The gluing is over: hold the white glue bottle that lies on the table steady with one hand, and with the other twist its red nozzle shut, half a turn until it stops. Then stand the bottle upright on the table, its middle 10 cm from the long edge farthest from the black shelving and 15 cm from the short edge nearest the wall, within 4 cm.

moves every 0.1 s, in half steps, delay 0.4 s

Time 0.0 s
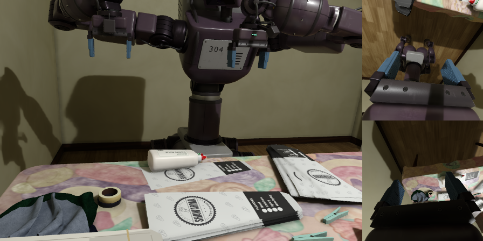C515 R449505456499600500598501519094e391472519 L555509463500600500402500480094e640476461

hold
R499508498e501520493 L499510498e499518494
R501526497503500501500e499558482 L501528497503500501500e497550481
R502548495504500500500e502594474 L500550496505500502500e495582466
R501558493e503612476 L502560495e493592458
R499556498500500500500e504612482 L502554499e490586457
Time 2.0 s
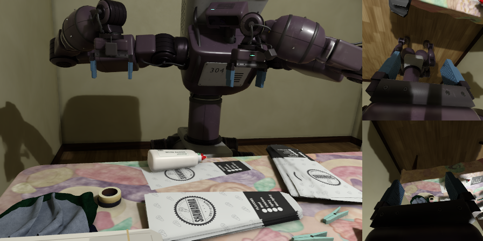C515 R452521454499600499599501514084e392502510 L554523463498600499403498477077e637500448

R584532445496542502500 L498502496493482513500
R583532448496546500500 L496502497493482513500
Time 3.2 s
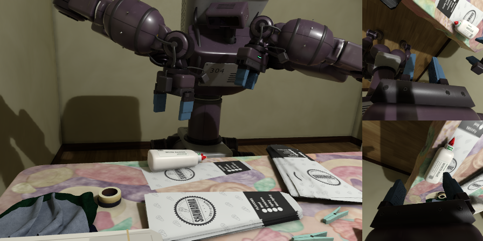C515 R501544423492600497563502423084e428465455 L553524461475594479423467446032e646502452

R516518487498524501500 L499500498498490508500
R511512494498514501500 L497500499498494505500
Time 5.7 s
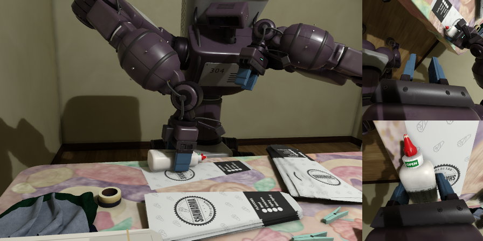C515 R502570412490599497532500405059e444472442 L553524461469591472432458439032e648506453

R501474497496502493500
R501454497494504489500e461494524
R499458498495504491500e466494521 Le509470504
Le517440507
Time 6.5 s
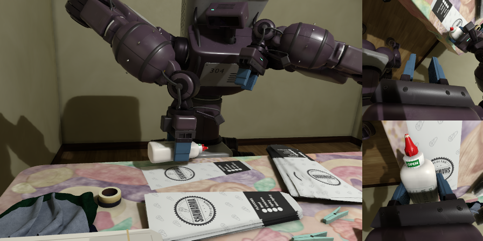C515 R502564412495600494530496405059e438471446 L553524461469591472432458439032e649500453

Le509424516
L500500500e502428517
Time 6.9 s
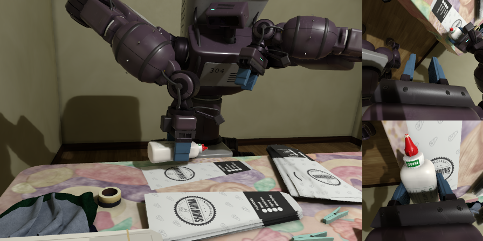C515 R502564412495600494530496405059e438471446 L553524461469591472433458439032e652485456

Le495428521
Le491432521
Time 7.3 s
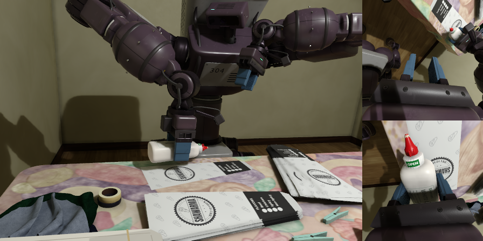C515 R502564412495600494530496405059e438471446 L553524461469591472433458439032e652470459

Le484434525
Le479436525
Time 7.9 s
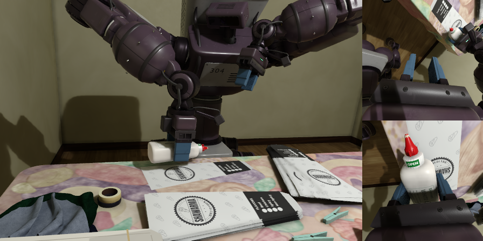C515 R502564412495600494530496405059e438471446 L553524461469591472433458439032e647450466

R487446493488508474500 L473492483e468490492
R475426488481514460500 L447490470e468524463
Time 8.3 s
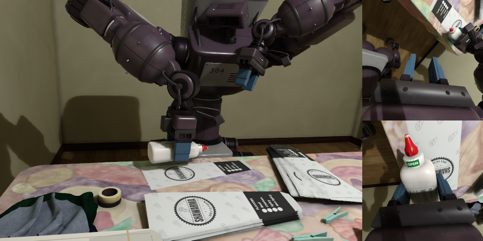C515 R501563412496600493529495404059e437471446 L553523460469591472433458439032e642438471

R464466481477516453500 L408480443e439564438
R459474479477516453500 L407480442498500501500
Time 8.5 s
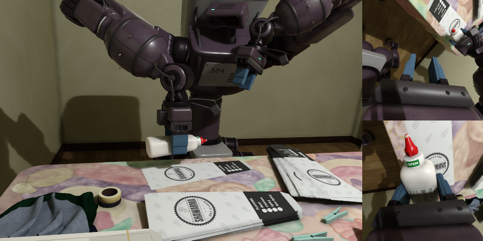C515 R499555410509599487523485404059e427471454 L548522457469591472433458439032e639440468

R455478481477518453500 L408478443
R454482482477518453500 L406480444
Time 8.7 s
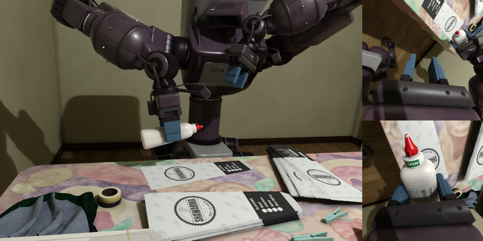C515 R496550409524595478514474404059e418473462 L539521452469591472433458439032e633447461

R453488480477516453500 L408486443e413510482
R455490479479516457500 L414488447e418508488
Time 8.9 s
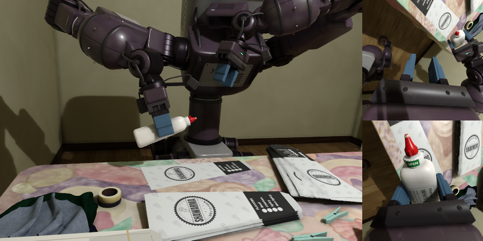C515 R492547406537587469504465406059e410476470 L530519446469591472433459439032e626451456

R459490484483514464500 L428486455
R463490486485512469500 L441488464
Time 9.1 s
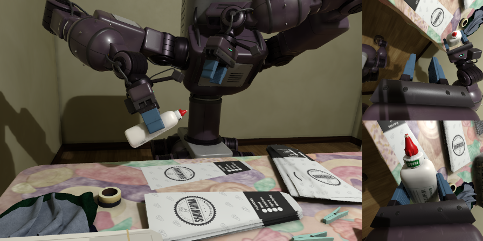C515 R487545405549577459491458410059e405479478 L520516440469591472433458439032e618453454

R466494487486510474500e477542538 L447492465
R465494485486510474500e474572544 L447494465
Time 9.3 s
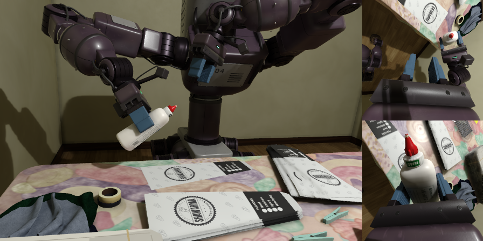C515 R482545403558565451480453414059e401482484 L511516434469591472433459439032e609454452

R466492489486510474500 L448492467
R466492489487510475500 L451492468e444510501
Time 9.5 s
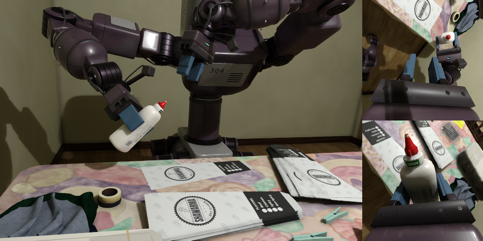C515 R478544402562556445471452417059e399484488 L505514431469591472433458439032e603455451

R466492487485510472500 L444492464498498501500
R458492486484510466500 L433494461
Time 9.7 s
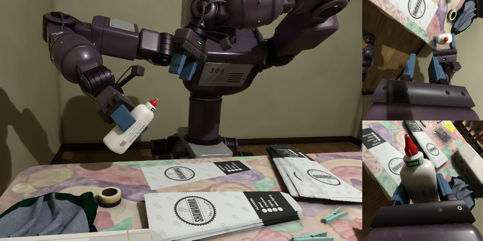C515 R475543400565547440463451421059e397490492 L499514427469591472433458439032e598457451

R453498485483512464500 L424500453
R456498483484512466500 L422502449e411526517
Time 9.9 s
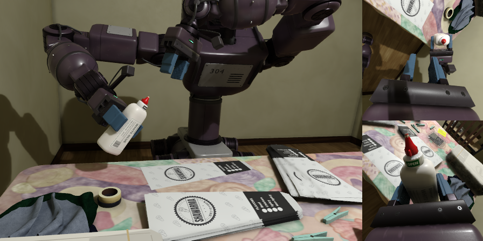C515 R471543399566539436456451425059e394501498 L494513423469591472433458439032e592458450

R464494488486510474500 L449500469e436510517
R479492495491506484500 L478496489
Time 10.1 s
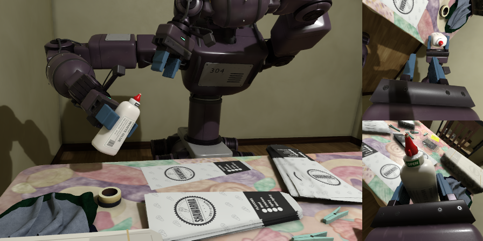C515 R466542397567524430445453431059e394517504 L485512418469591471433458438032e585460451

R493498499497502495500
hold
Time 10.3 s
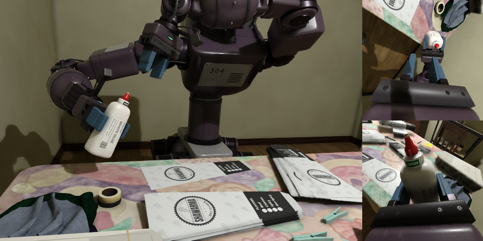C515 R462542395567515427439455435059e398534509 L480513414469591472433458438032e576464452

hold
R500498500
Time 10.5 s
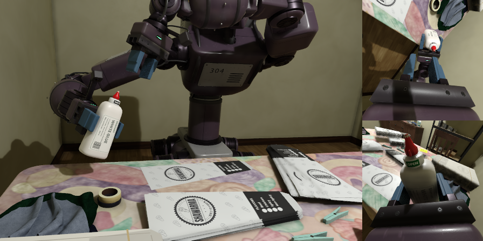C515 R460542395566508425434457438059e401542511 L477512413469591471433458438032e573464453

hold
L502502499
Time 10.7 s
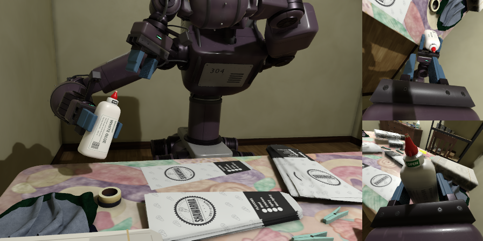C515 R460542395566507425434457438059e402542511 L477512413469591471433458438032e573464453

L503500501
hold
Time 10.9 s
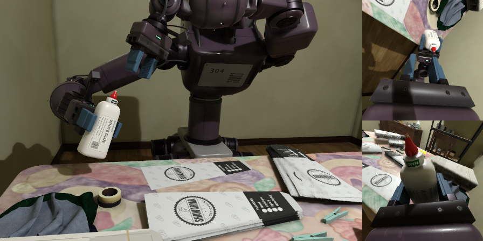C515 R460542395566507425434457438059e402542511 L477512413469591471433458439032e573464453

hold
hold
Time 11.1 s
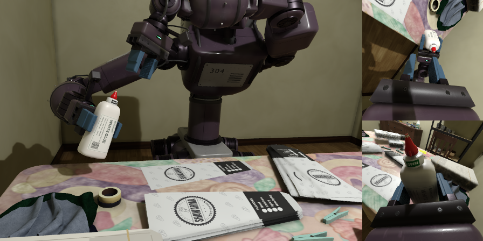C515 R460542395566508425434457438059e402542511 L477512413469591471433458439032e573464453

R520500507 L512502500
R545500516 L528504501
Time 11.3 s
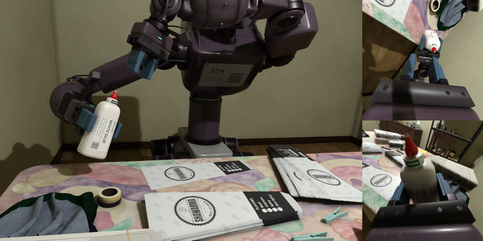C515 R460542395566508425434457438059e402542511 L477512413469591471433458439032e573464453

R571500525 L547506502501502502500
R584498529 L554508503
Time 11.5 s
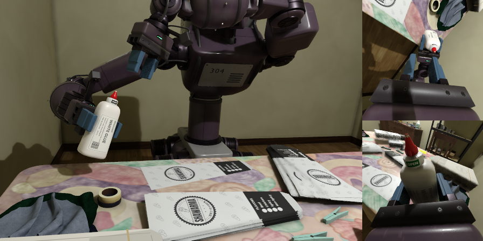C515 R460542395566508425434457438059e402542511 L477512413469591471433458439032e573464453

R579500528 L549508503
R563500523 L538506502501500502500e538490495
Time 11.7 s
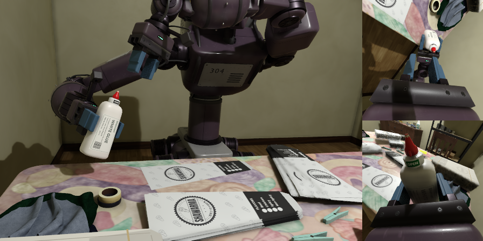C515 R464542396566507425434457438059e401541511 L480513413469591471434458438032e576463452

R538500516 L523504501
R521500509 L514502501
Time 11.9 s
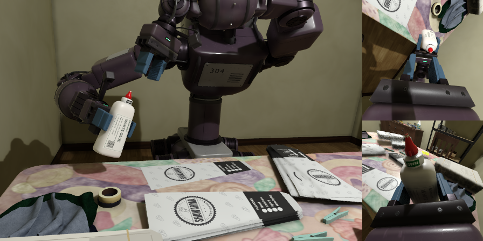C515 R472542399566507425434457438059e399535508 L485514413468590471433457439032e582463451

R509500504
R504500500 L502500499
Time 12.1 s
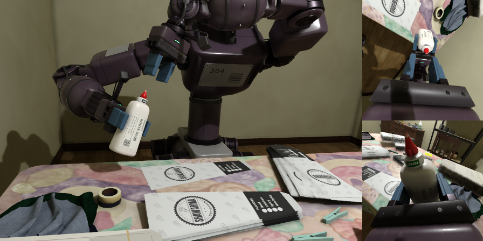C515 R479542401566507425434457438059e397529505 L489514413468590472433457439032e586462450

R503498501
L501498502
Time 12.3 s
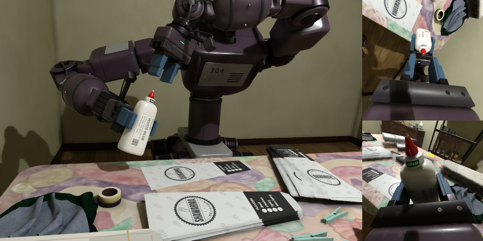C515 R482542403566507425434457438059e397526503 L491515414467590472434457439032e588461450

hold
hold
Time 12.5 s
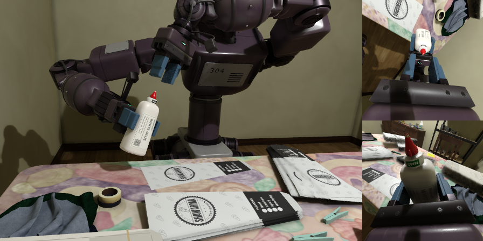C515 R482542402566507425434457438059e397526502 L491515413467590472434457439032e588461450

hold
hold
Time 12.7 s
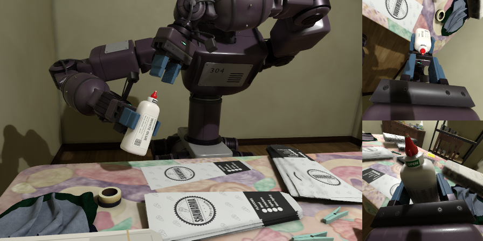C515 R482542403566507425434457438059e397525502 L491515414467590472434457439032e588461450

hold
L498498501
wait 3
L495512496
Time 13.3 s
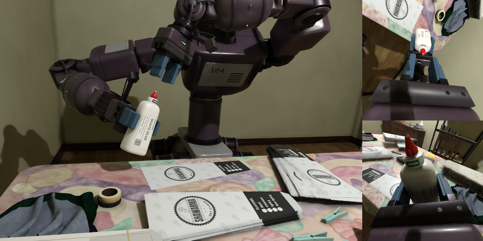C515 R482542403566507425434457438059e397526502 L491515414467590472434457439032e588461450

L490524494
L485534490498500501500
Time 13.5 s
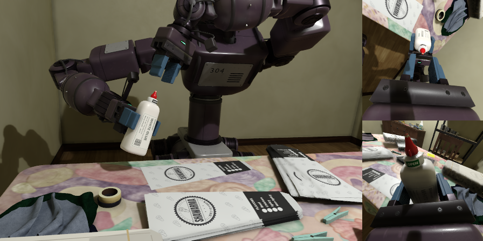C515 R482542403566507425434457438059e397526502 L491514414467590472434457439032e588461450

L484536488
L485534490
L489530492
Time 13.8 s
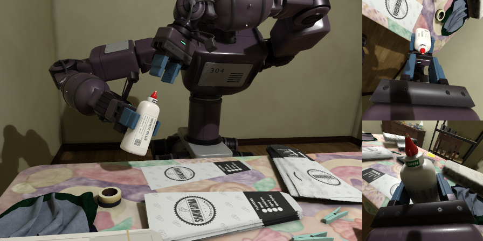C515 R482542403566507425434457438059e397526502 L490516413467590472434457439032e587463450

L493522495
L495514496
